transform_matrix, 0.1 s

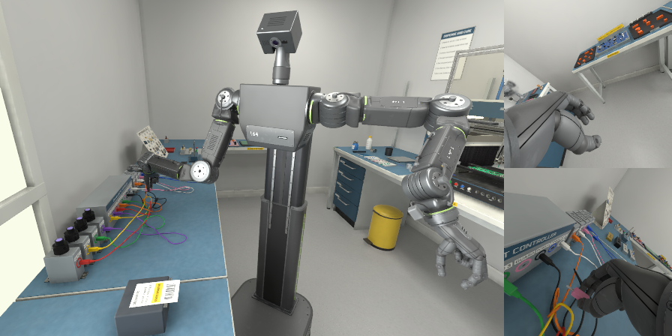R 188 -610 901, 5 -7 -100, -76 -64 1, 7, tips 12 28 104, 20 47 105, 5 48 105, -9 36 47, -18 35 43. L 360 563 1030, 8 -3 -100, -29 -96 0, 26, tips 13 -20 104, 20 -59 106, 5 -59 105, -8 -34 56, -18 -33 50. Base. Camera 944 370 1394, -84 -44 -31, -48 88 4
right matrix: 0.643 -0.764 0.050 0.188 -0.761 -0.645 -0.069 -0.610 0.085 0.006 -0.996 0.901; gripper: 0.007; thumb: 0.012 0.028 0.104; index: 0.020 0.047 0.105; middle: 0.005 0.048 0.105; ring: -0.009 0.036 0.047; little: -0.018 0.035 0.043
left matrix: 0.952 -0.294 0.084 0.360 -0.293 -0.956 -0.028 0.563 0.089 0.002 -0.996 1.030; gripper: 0.026; thumb: 0.013 -0.020 0.104; index: 0.020 -0.059 0.106; middle: 0.005 -0.059 0.105; ring: -0.008 -0.034 0.056; little: -0.018 -0.033 0.050
base: 0.000 0.000 0.000

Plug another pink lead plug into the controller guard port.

right matrix: 0.643 -0.765 0.051 0.188 -0.762 -0.645 -0.065 -0.613 0.082 0.003 -0.997 0.899; gripper: 0.000; thumb: 0.015 0.049 0.096; index: 0.018 0.037 0.101; middle: 0.005 0.037 0.099; ring: -0.009 0.035 0.047; little: -0.018 0.034 0.044
left matrix: 0.952 -0.295 0.083 0.360 -0.293 -0.956 -0.025 0.560 0.087 0.000 -0.996 1.032
base: 0.000 0.005 0.006
